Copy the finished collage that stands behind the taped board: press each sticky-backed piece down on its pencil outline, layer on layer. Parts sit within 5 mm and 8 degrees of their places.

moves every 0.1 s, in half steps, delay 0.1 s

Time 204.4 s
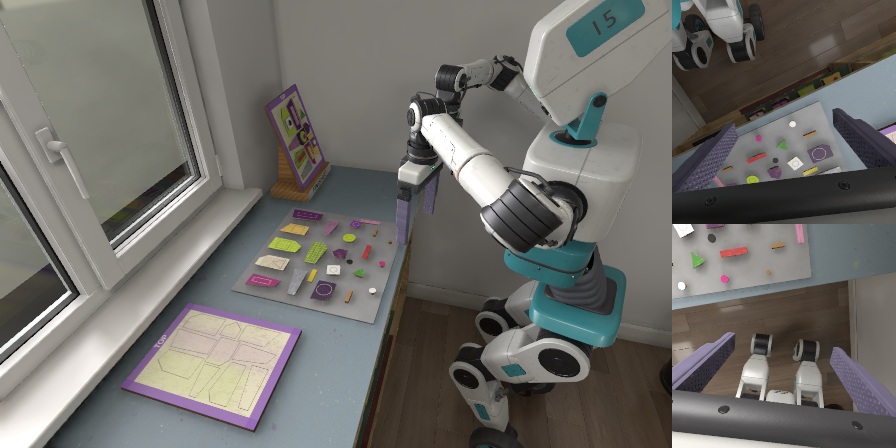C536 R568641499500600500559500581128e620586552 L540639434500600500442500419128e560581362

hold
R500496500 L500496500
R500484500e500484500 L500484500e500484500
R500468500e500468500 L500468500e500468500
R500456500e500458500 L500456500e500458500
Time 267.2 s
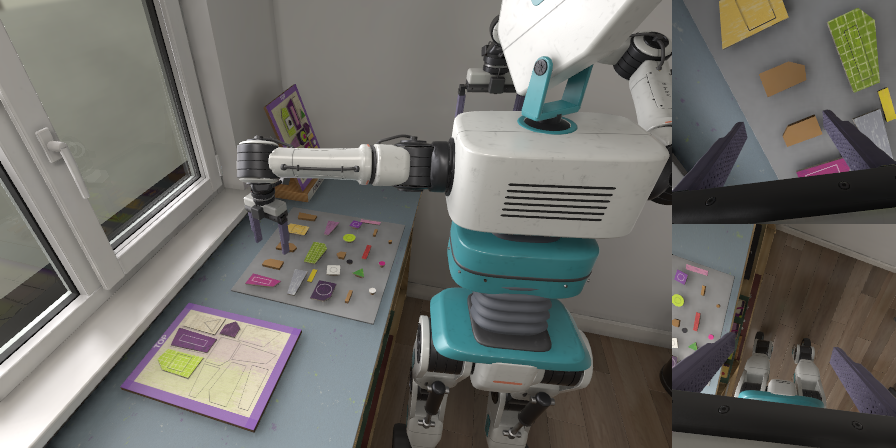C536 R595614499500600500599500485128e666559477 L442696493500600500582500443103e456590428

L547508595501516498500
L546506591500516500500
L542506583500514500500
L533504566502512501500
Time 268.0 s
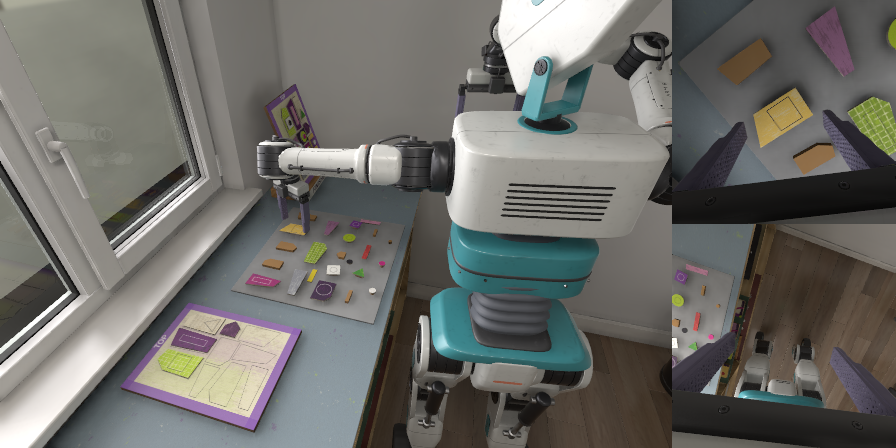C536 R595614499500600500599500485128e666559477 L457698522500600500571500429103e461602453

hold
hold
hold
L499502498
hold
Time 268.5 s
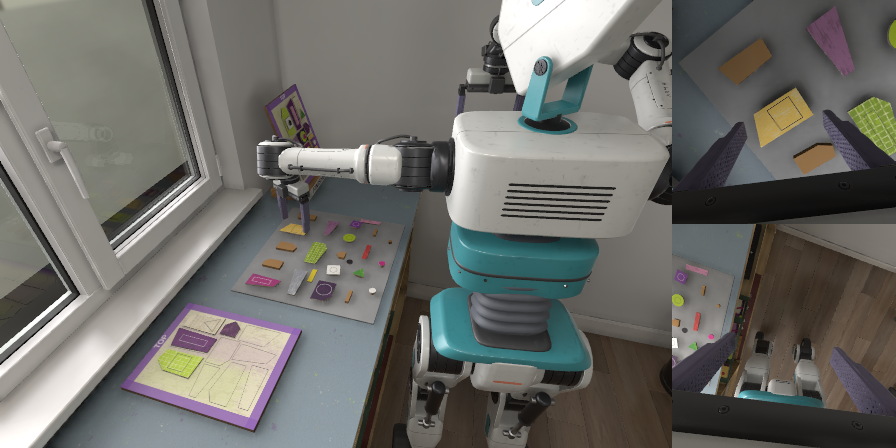C536 R595614499500600500599500485128e666559477 L457698522500600500571500429103e460602453

hold
hold
L500512500
L500524500
L500528500
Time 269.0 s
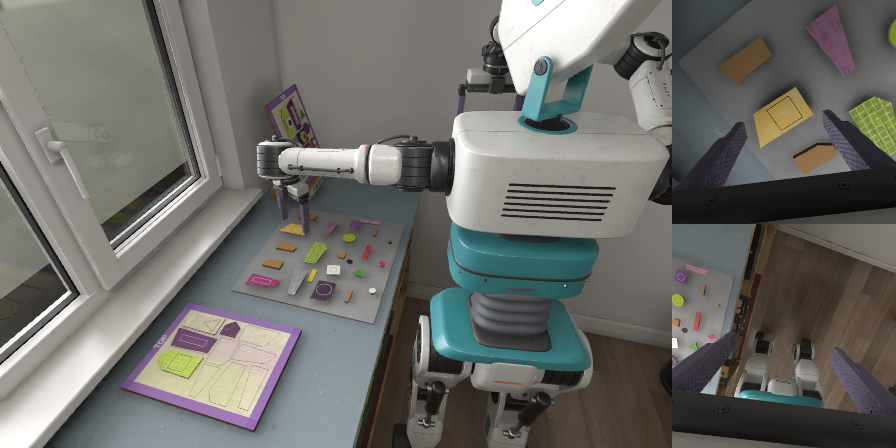C536 R595614499500600500599500485128e666559477 L456699522500600500571500429103e461602453

L499524502
L500514500
L502506501
hold
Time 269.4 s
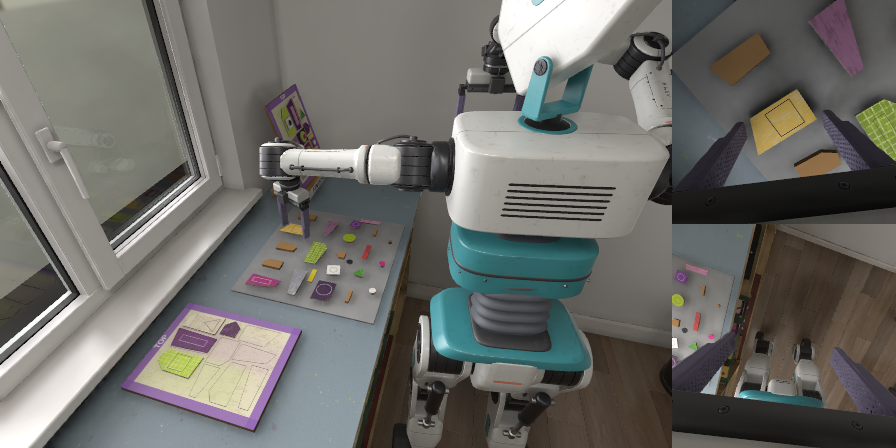C536 R595614499500600500599500485128e666559477 L456704522500600500571500429103e461603455

hold
L500500500500500500479
hold
hold
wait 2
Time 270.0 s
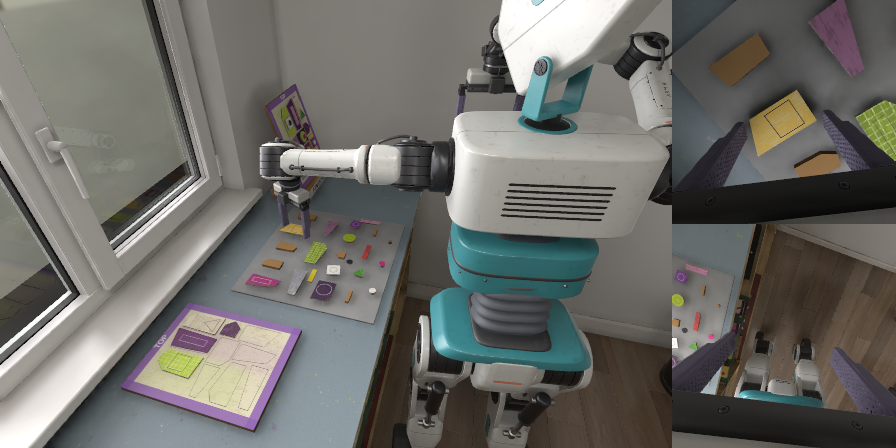C536 R595614499500600500599500485128e666559477 L457705522500600500571500429101e461604455

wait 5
L499500502
hold
hold
L502482501
L501466498500498500500
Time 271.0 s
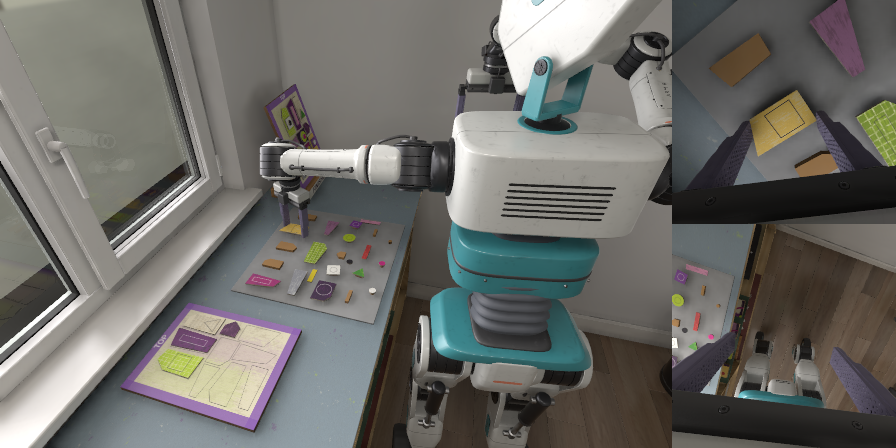C536 R595614499500600500599500485128e666559477 L456705522500600500571500429086e461604455

L499466489500488500500
L498474479500476500500
L492474462500464500500
L490474447500452500500
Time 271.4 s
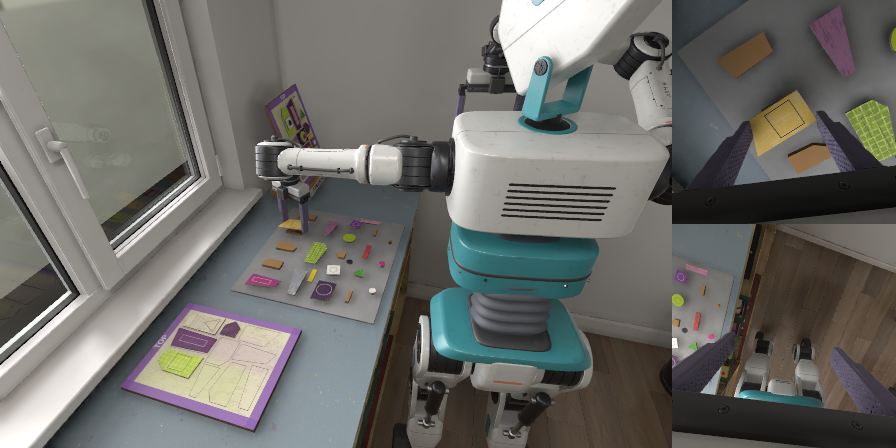C536 R595614499500600500599500485128e666559477 L456698520500600500577500437086e460601451

L491478437498446499500
L490480433499446498500
L490482433501446498500e491476437
L490484433500444500500e494482436
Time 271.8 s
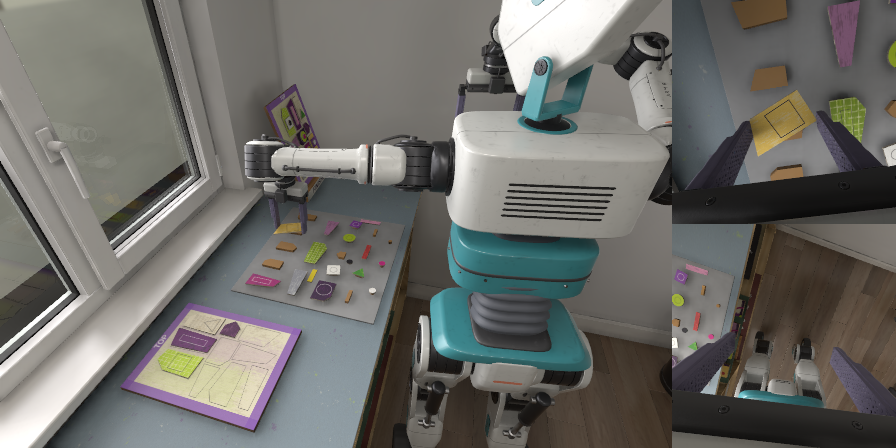C536 R595614499500600500599500485128e666559477 L454692507500600500596500471086e457594438

L490484433498444499500
L490486433498446499500
L489490430498446499500
L489490432500444500500
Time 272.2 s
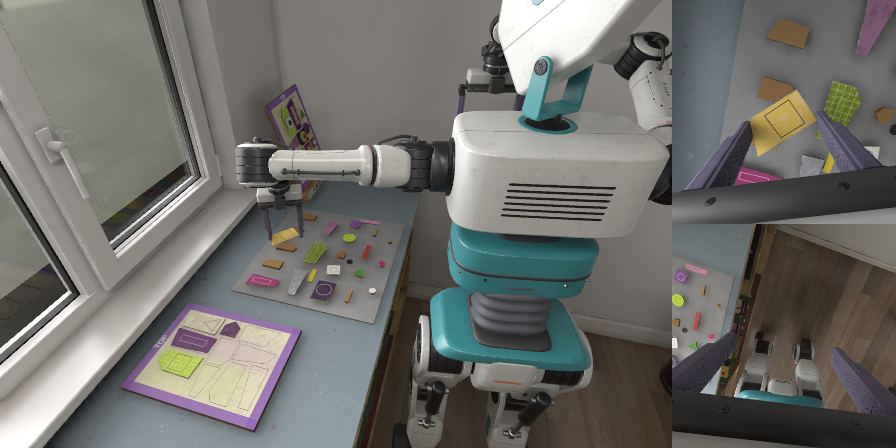C536 R595614499500600500599500485128e666559477 L452689492500600500599500514086e456589424

L490492433500444500500
L491494431498446499500
L489496430498446499500e516480446
L489498430500446500500e518484445
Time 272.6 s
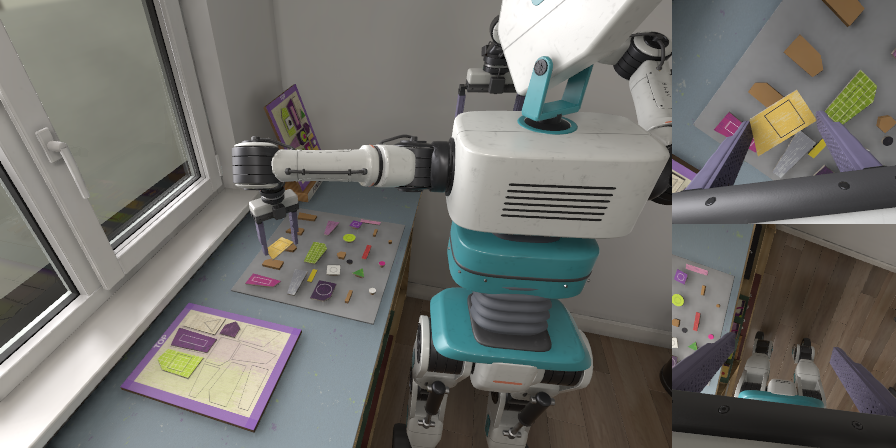C536 R595614499500600500599500485128e666559477 L450687476500600500584500554086e459583411

L490500433500446500500e520482447
L489504432500444500500
L489508432500444500500
L489508430498446499500
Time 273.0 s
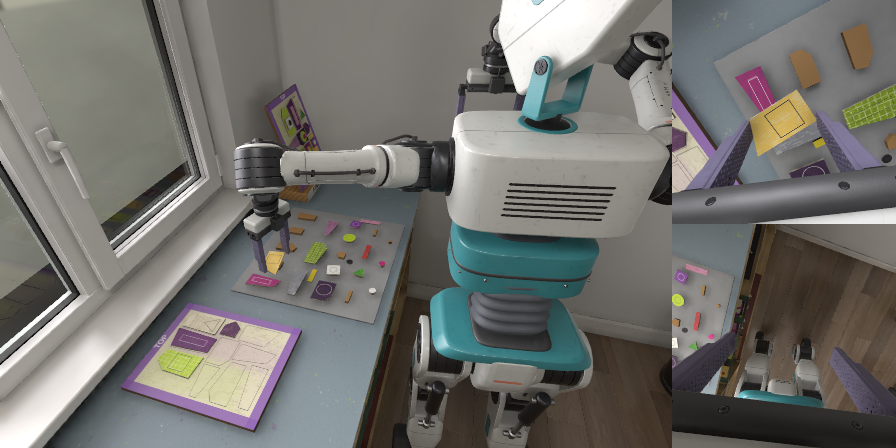C536 R595614499500600500599500485128e666559477 L447687461500600500554500584086e463579399

L490510433498446499500e522490461
L490512433500446500500
L489514432500446500500
L489516432500446500500
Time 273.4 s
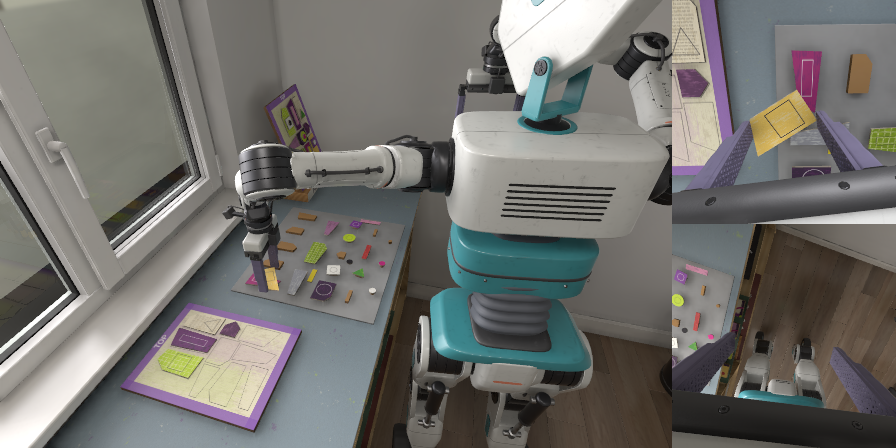C536 R595614499500600500599500485128e666559477 L445690445500600500514500599086e468576390

L490518435500446500500
L492520435498446499500e510480495
L490520435498446499500e502464515
L490520435500446500500e499462525
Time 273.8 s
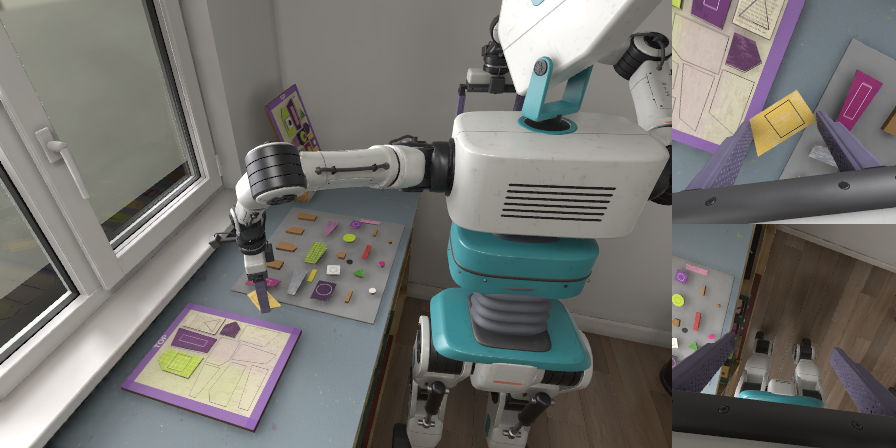C536 R595614499500600500599500485128e666559477 L443694430500600500472500596086e472573386

L491520437500448500500e499476518
L490520443499452502500e496490515
L492516456498462501500e498494506
L496510470498476499500e500500500
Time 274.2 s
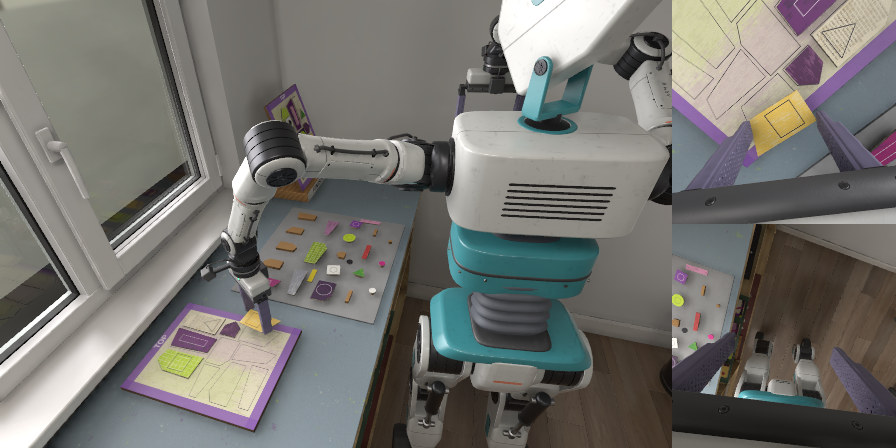C536 R595614499500600500599500485128e666559477 L441698417500600500436500577086e471568390

L498504485500488500500e501502498
hold
L500500500
hold
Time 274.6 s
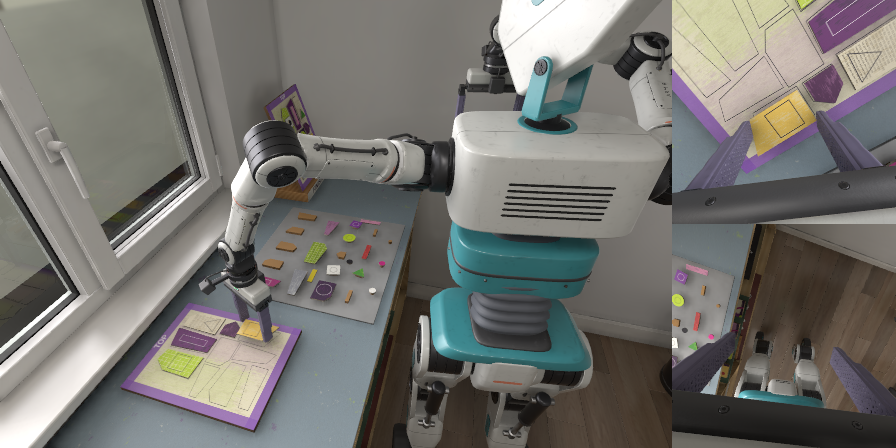C536 R595614499500600500599500485128e666559477 L440700412500600500428500569086e472568389

L500502500
L500514500
L500524500
L499522502
L500514500
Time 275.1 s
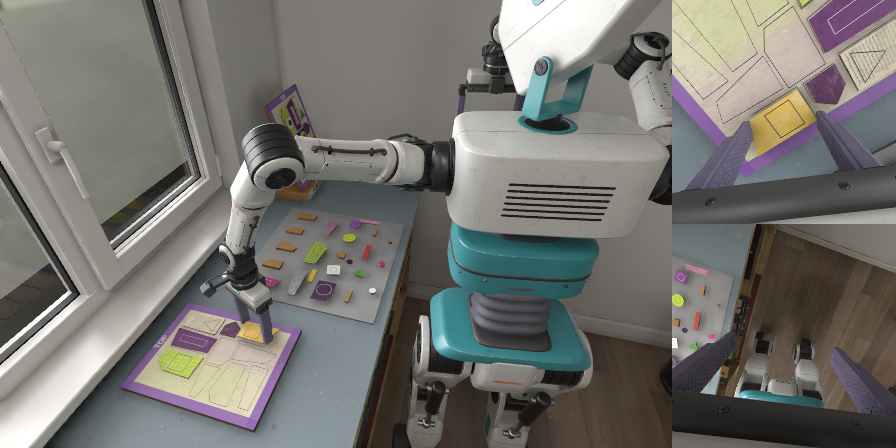C536 R595614499500600500599500485128e666559477 L440703412500600500428500569086e470570390

L500508500
L500504500500500500510
L500502500500500500506
hold
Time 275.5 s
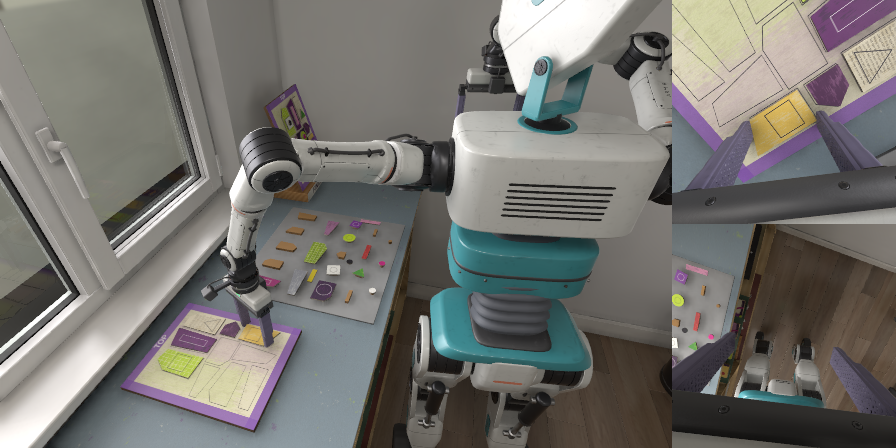C536 R595614499500600500599500485128e666559477 L440705413500600500428500569086e469571391

hold
hold
hold
hold
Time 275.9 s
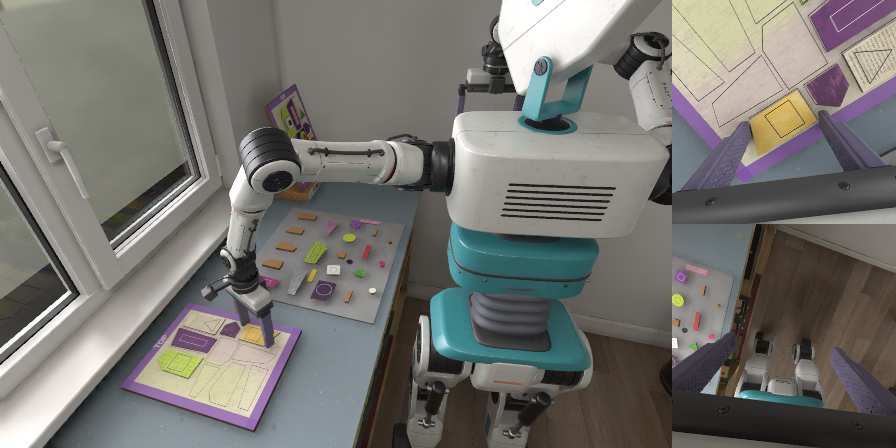C536 R595614499500600500599500485128e666559477 L440705412500600500428500569092e469571391

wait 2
L500490500
L501482498
L502486494
L502494492
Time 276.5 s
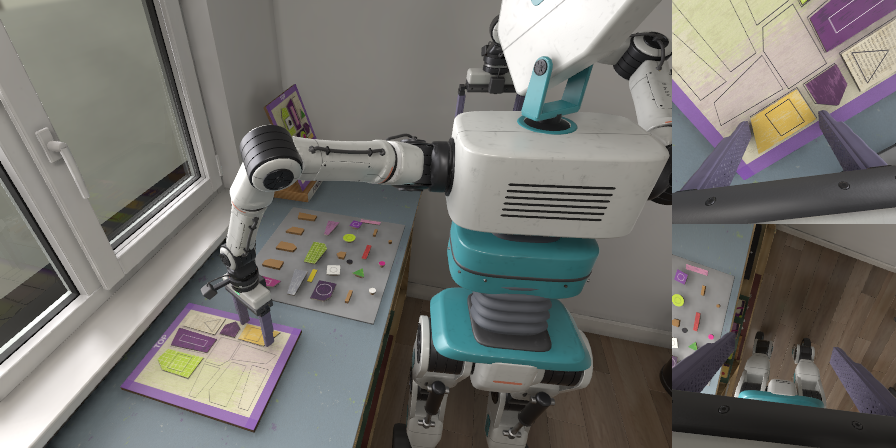C536 R595614499500600500599500485128e666559477 L440703412500600500428500569092e470570391

hold
hold
hold
L500500500500500500460
L500500500500500500460
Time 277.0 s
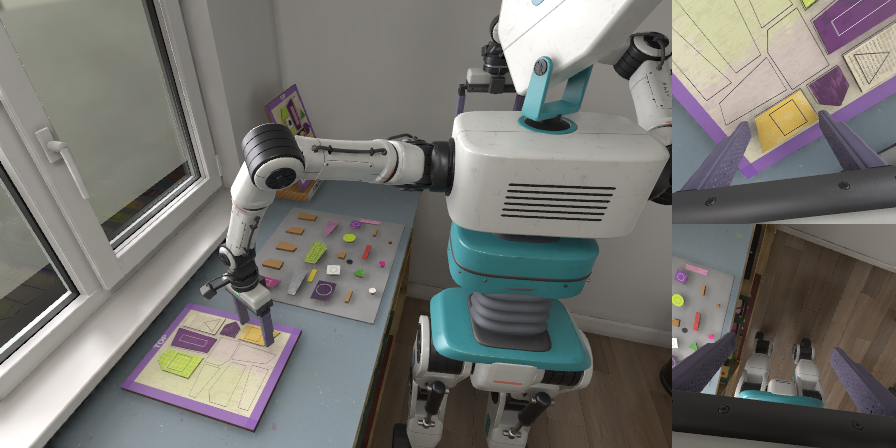C536 R595614499500600500599500485128e666559477 L440702411500600500428500569092e471569390

L500500500500500500460
L500500500500500500460
L500500500500500500460
L500500500500500500460
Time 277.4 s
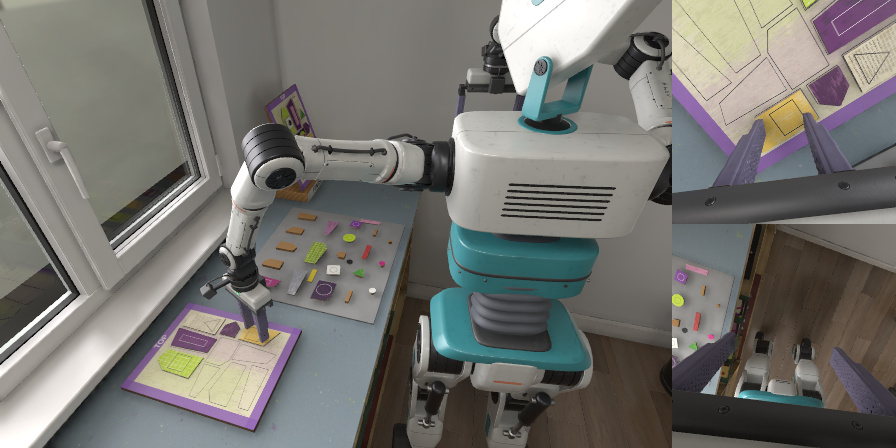C536 R595614499500600500599500485128e666559477 L440702411500600500428500569052e471569390

L500500500500500500460
L500500500500500500460
L500500500500500500467
hold
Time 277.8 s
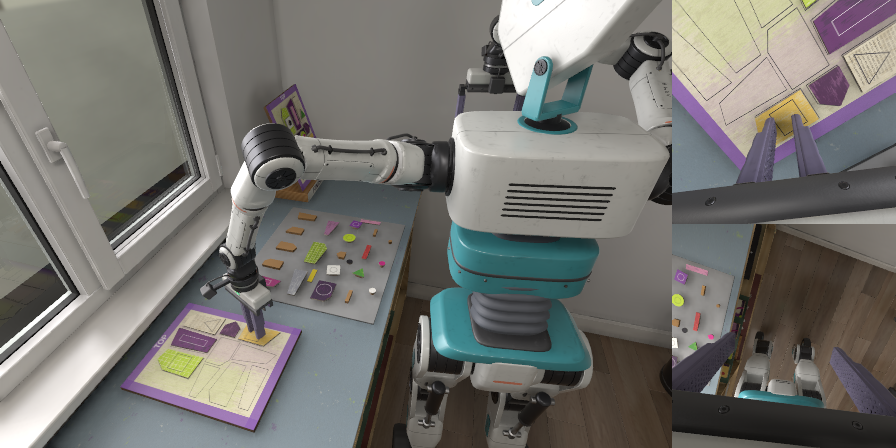C536 R595614499500600500599500485128e666559477 L440702411500600500428500569012e471569390

hold
hold
L500504500
L500510500
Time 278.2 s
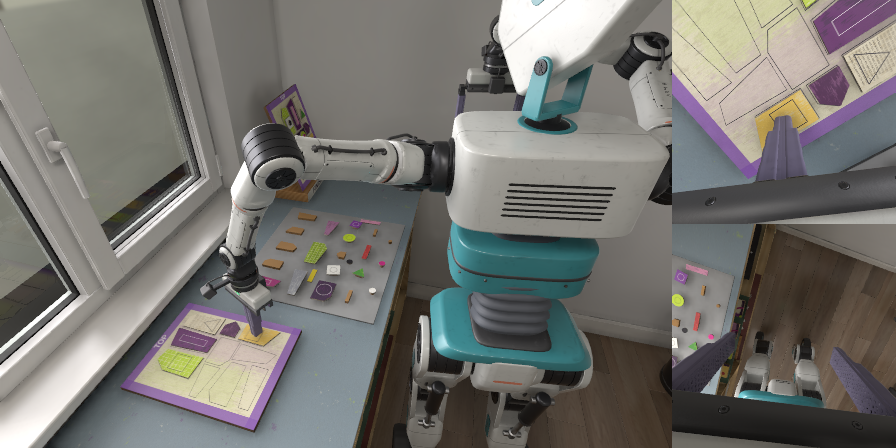C536 R595614499500600500599500485128e666559477 L440702411500600500428500569000e471569390

L500514500
L500516500
L500514500
hold
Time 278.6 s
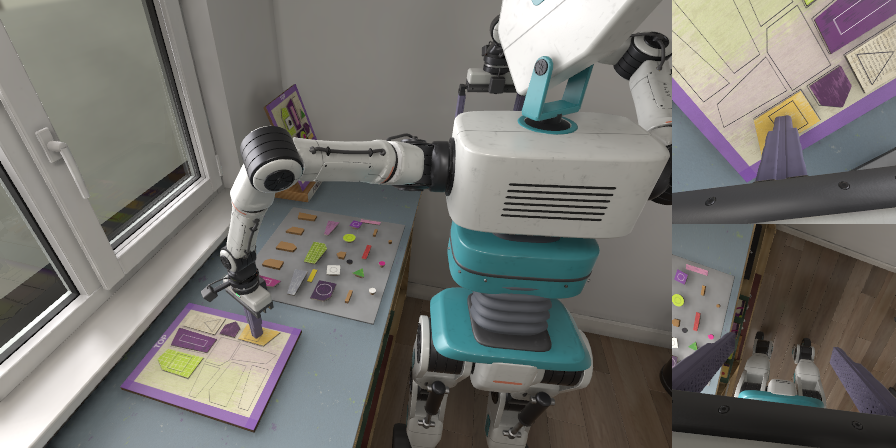C536 R595614499500600500599500485128e666559477 L440704411500600500428500569000e470571391

hold
hold
hold
L500494500
L501474502501500498540
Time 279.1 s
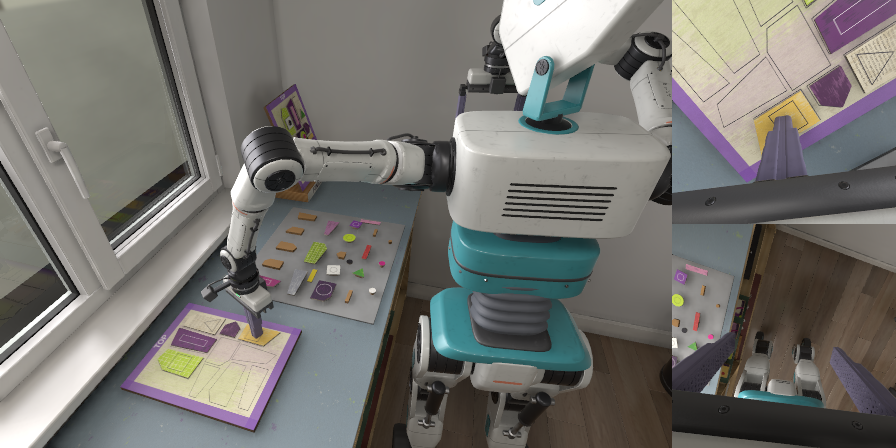C536 R595614499500600500599500485128e666559477 L440704411500600500428500569000e470571391

L507462512500506500540
L517464528500512500540e508472507
L529474552500518500540e500472523
L539480574500524500540e492470541
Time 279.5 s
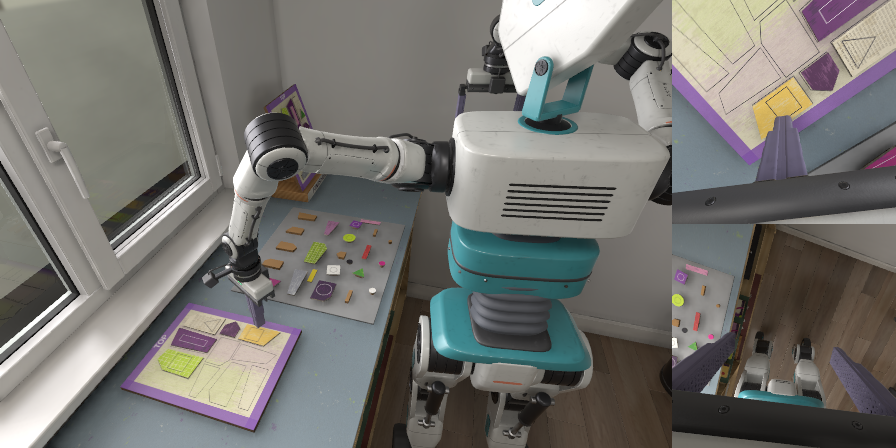C536 R595614499500600500599500485128e666559477 L443697416500600500432500573002e472565391

L547484582500526500540e487474552
L548486585500526500540e485484552
L550490587500528500540e485490550
L548492587501528498540
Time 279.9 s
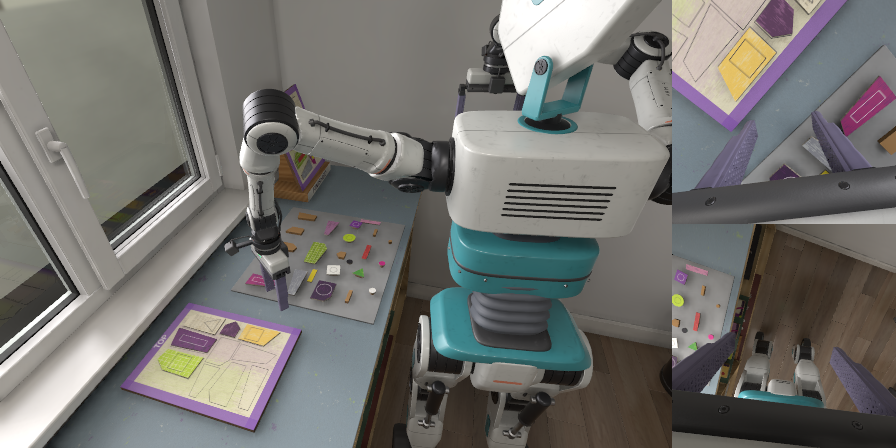C536 R595614499500600500599500485128e666559477 L453693434500600500448500586084e470560401

L548494587501528498524
L550496587502528501500
L550500587502526501500
L548502587501526498500e475536534
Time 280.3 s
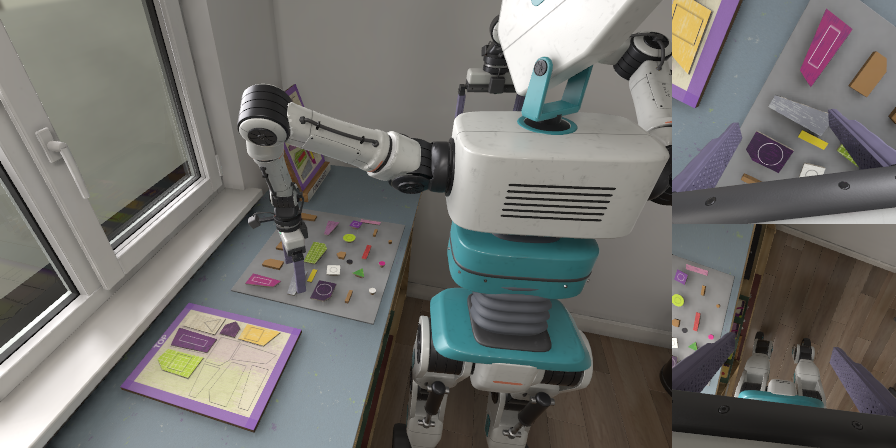C536 R595614499500600500599500485128e666559477 L463692451500600500466500594117e466561412

L545502582501526498500e476544533
L540502576502524501500
L533502560502518501500
L522502540500512500500
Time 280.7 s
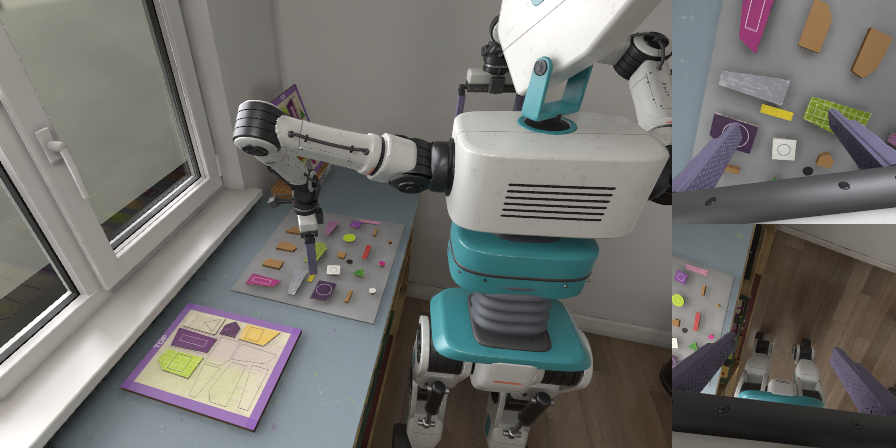C536 R595614499500600500599500485128e666559477 L474692471500600500487500599117e461569421

L511502520500506500500
hold
hold
hold
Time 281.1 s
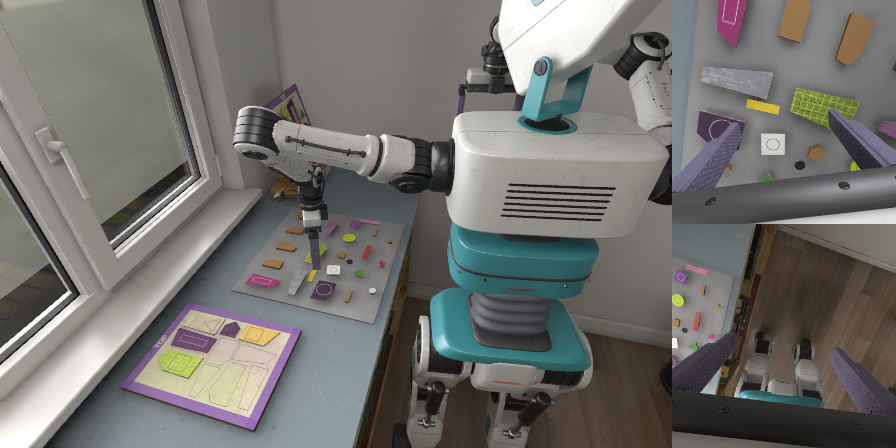C536 R595614499500600500599500485128e666559477 L476693475500600500491500600117e459573424

hold
B499500501
B498500509
B494500524
L498500499 B490500541
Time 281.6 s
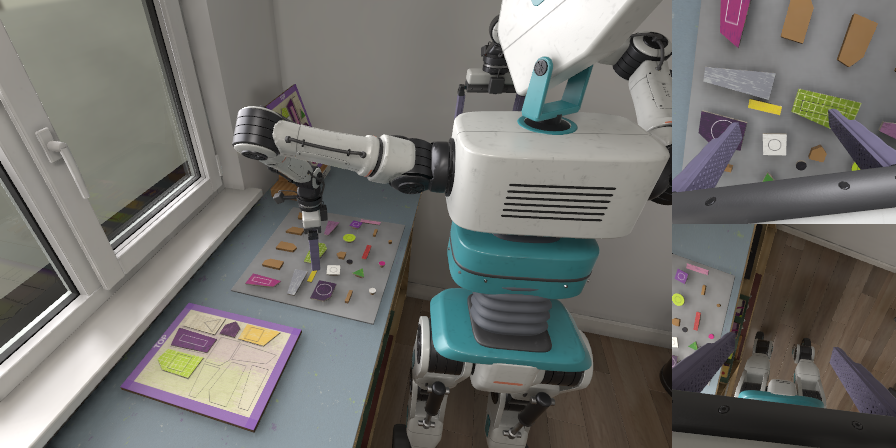C536 R594614499500600500599500486128e665559477 L475693474500600500490500599117e459573422

R497500497 B488499554
L499500498 B486499561
R500500500 L501500498 B485499564
B486499561
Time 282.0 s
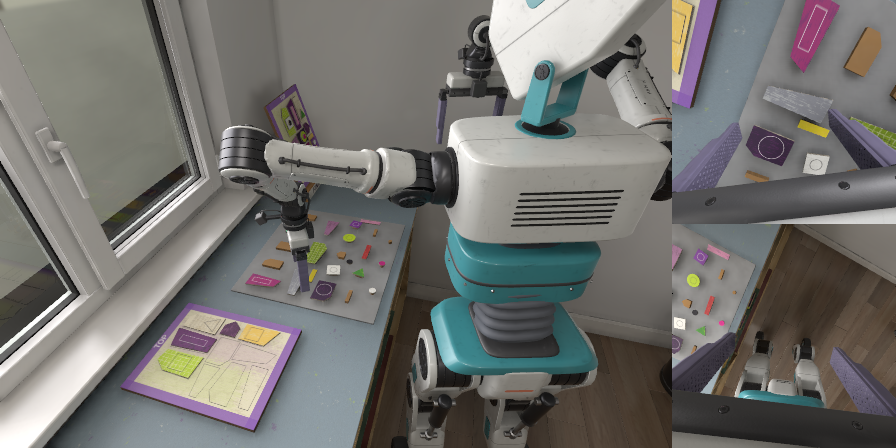C536 R579614493500600500600500502128e653559483 L465693450500600500474500597117e458573396

B488499554
B490500542
L501500502500500500500 B494500526
hold
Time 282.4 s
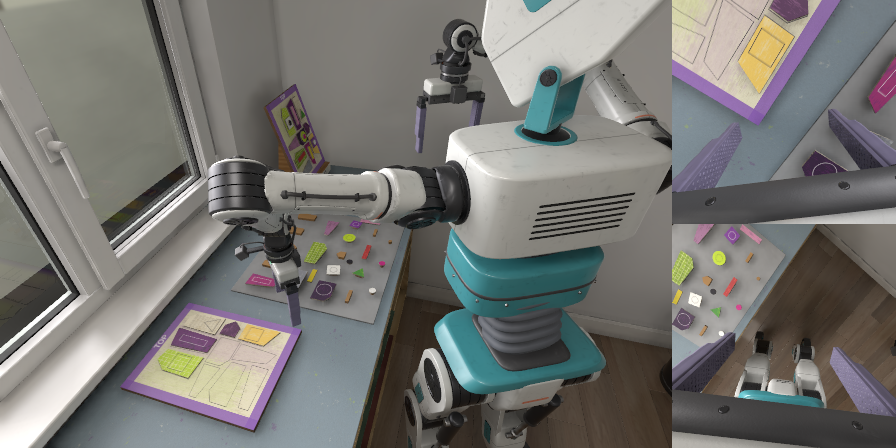C536 R564614484500600500598500518128e638559486 L460693422500600500459500591117e461573368

L501500504
hold
R502500501
hold
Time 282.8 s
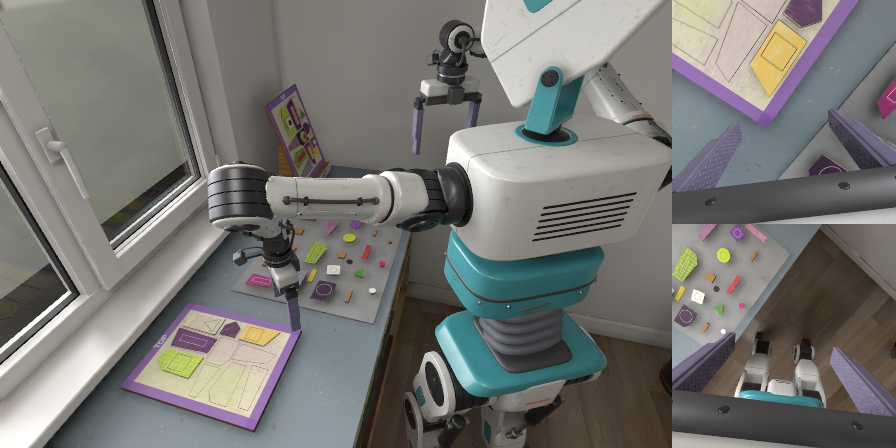C536 R563614484500600500598500520128e637559487 L460693420500600500457500590117e462573366

R500500500
hold
hold
L501500502
L503500520500506500500
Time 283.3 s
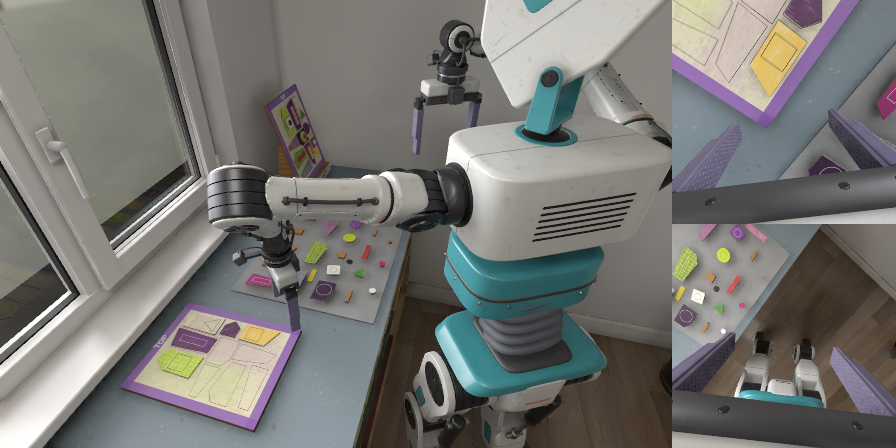C536 R563614483500600500598500520128e638559487 L460693420500600500457500590117e462573366

L507498542500512500500
L510498565500518500500
L513498583500524500500
L515500592500528500500
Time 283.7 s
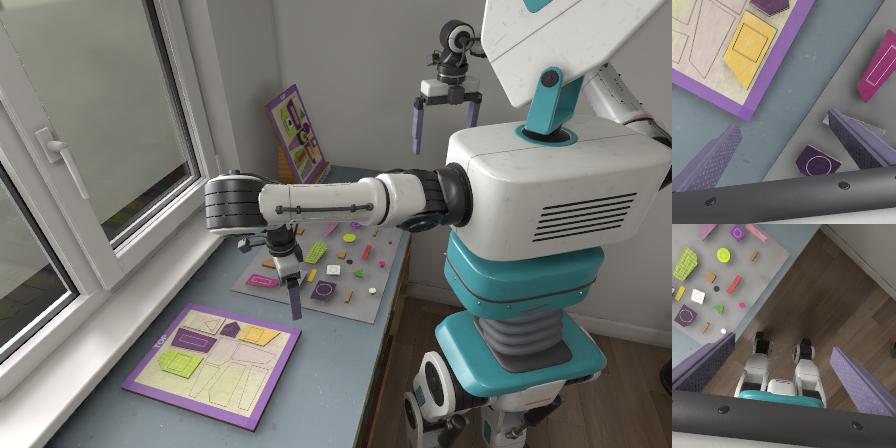C536 R563614483500600500598500520128e637559487 L461692431500600500467500595117e459578370

L516502596500528500500
L516504596502526501500
L516504596501526502500
L516508594499528502500
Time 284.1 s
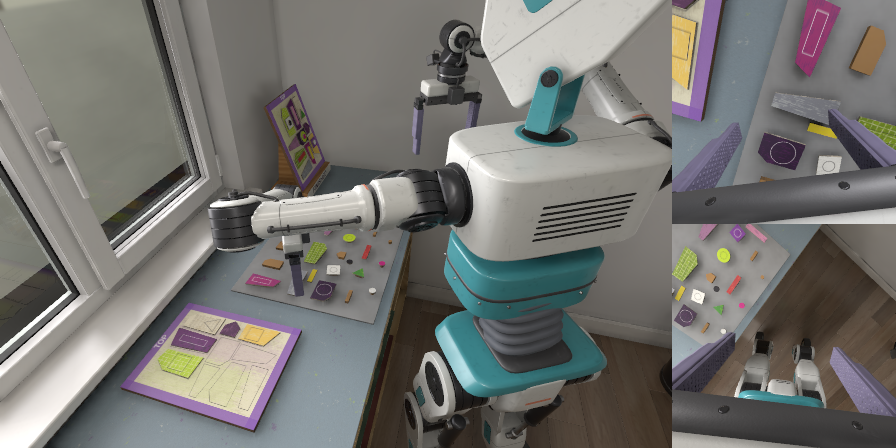C536 R563614483500600500598500520128e637559487 L465693452500600500488500599117e454595382

L516510594500528500500
L514512596502528501500
L514514594502526501500e516550582
L515514590502526501500
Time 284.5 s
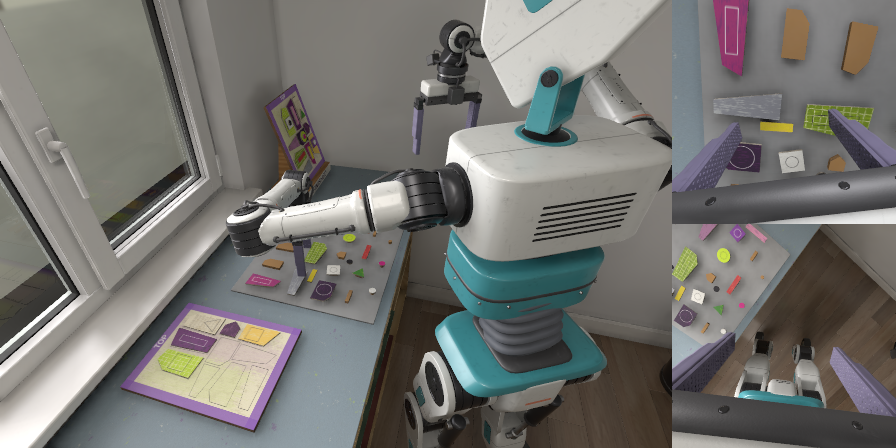C536 R563614483500600500598500520128e637559487 L468695474500600499510501599117e454612399

L513514583502524501500
L511512564502518501500
L507508542501512502500
L503504520501506502500
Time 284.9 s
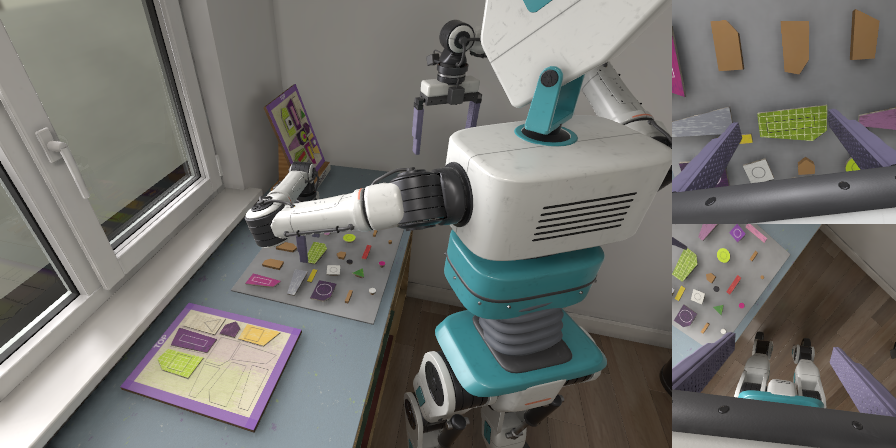C536 R563614483500600500598500520128e637559487 L471698490500600499526501597117e459620416

L502500507
hold
hold
L497512503
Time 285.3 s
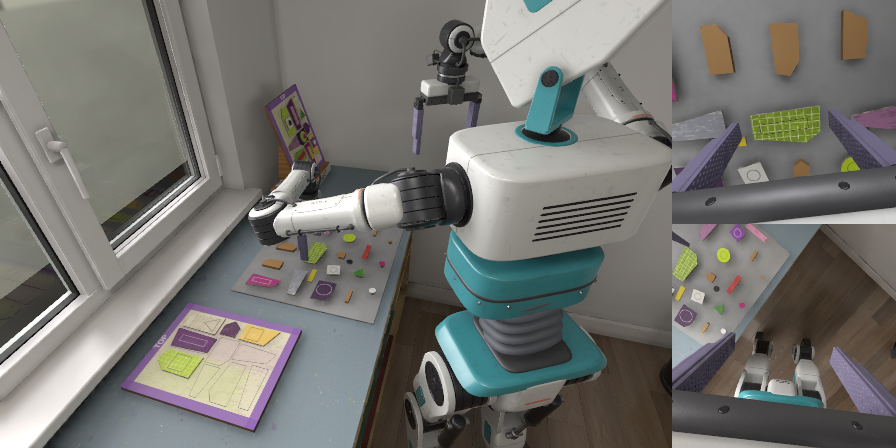C536 R563614483500600500598500520128e637559487 L472698491500600500527500596117e460620418

L494526505501500498500
L497528503
L499522502
L500514500
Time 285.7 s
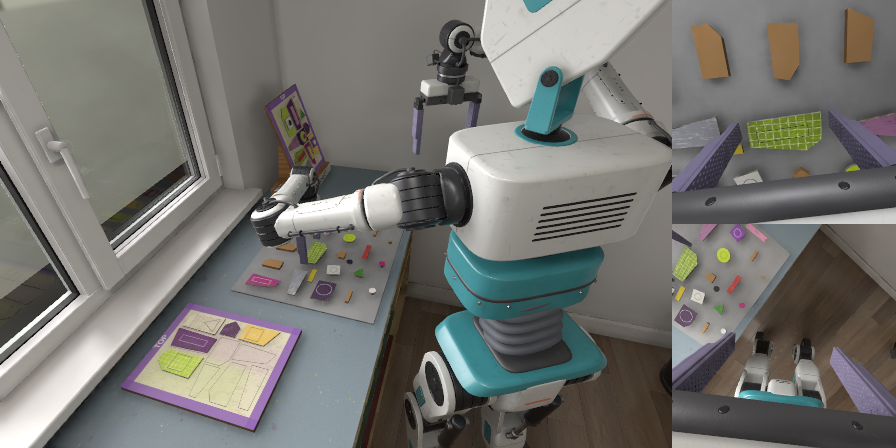C536 R563614483500600500598500520128e637559487 L471703492501600500527500596117e461622419

L501508498
hold
hold
L500500500500500500479
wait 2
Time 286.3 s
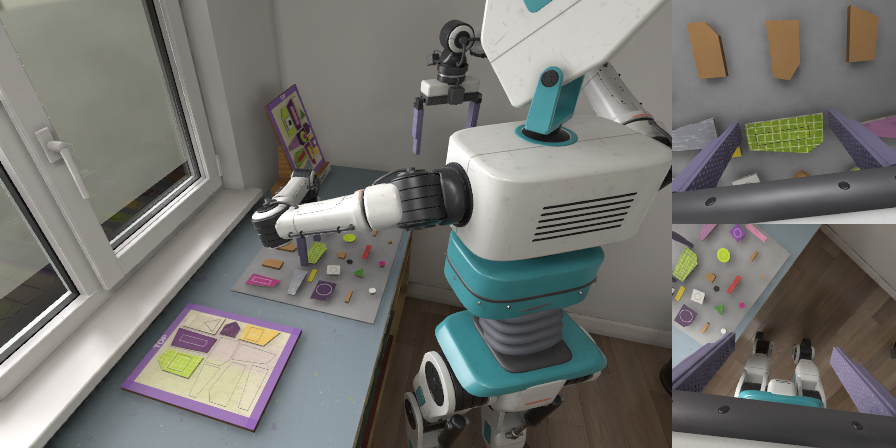C536 R563614483500600500598500520128e637559487 L471705492500600500528500596117e462623419

hold
hold
hold
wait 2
L500484500500500500506
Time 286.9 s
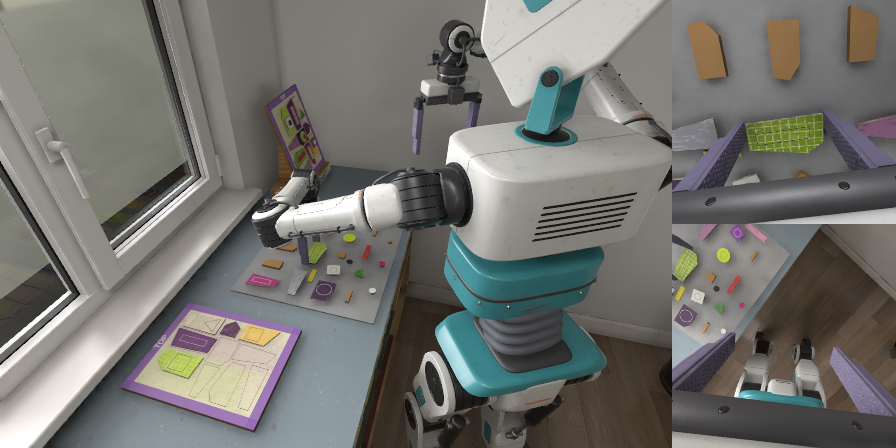C536 R563614483500600500598500520128e637559487 L471705492500600500528500596102e462623419

L499468498500502500500
L496466491500512500500
L494470479500524500500
L485472460500536500500
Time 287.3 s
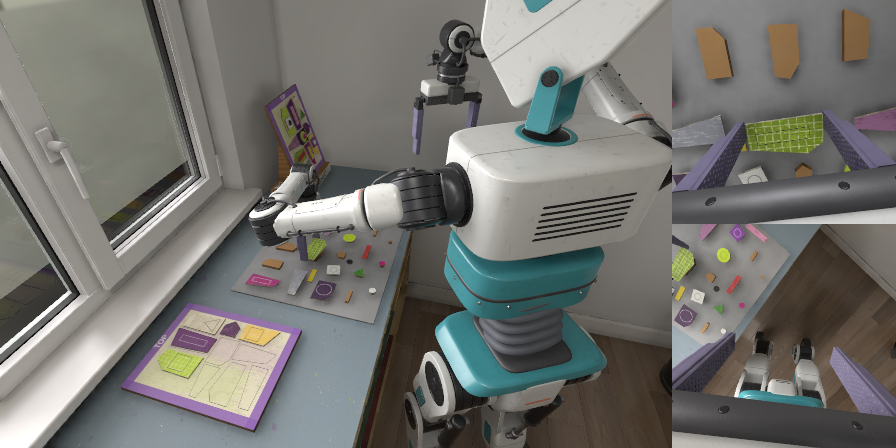C536 R563614483500600500598500520128e637559487 L471699491500600500531500595102e460621417

L479474442500548500500
L478478433500552500500
L478482431498554499500
L476482431498554499500
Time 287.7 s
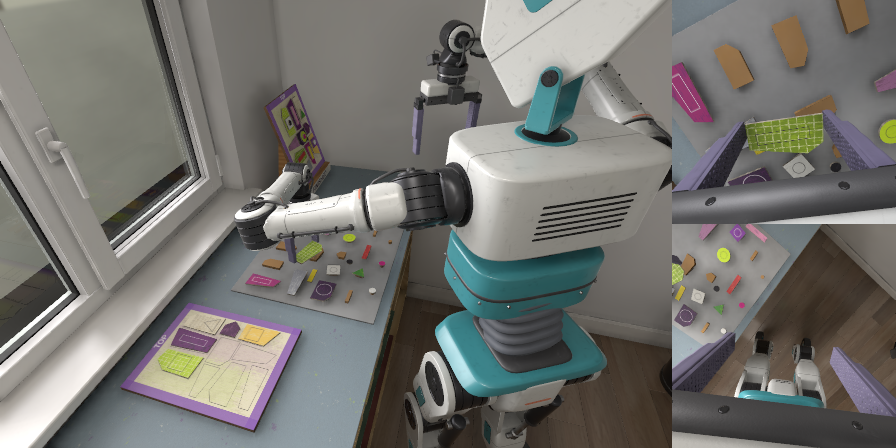C536 R563614483500600500598500520128e637559487 L467694480500600501561500579102e455614406

L475484430498554499500
L475484428499554498500
L475488428501554498500
L475488430500556500500
